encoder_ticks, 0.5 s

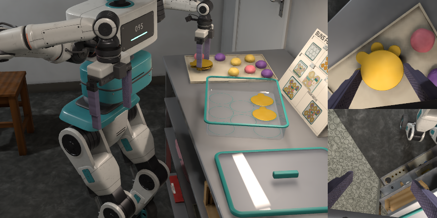R joints 2 110 20 116 -62 100 -148, 324 -391 271, 0 0 -100, 0 100 0, 128. L joints 100 136 -104 126 80 -88 -1, 140 535 47, 1 0 -100, -13 99 0, 93. Torso joints 334. Base. Camera 1018 -1239 901, -46 74 -49, 85 53 0
2073,3295,2271,3371,1338,3181,361,128,3191,3595,860,3483,2957,1042,2035,93,334,0,0,2048

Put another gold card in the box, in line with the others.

2071,3291,2268,3375,1333,3178,363,128,3211,3454,974,3536,3062,928,2053,90,338,0,0,2048
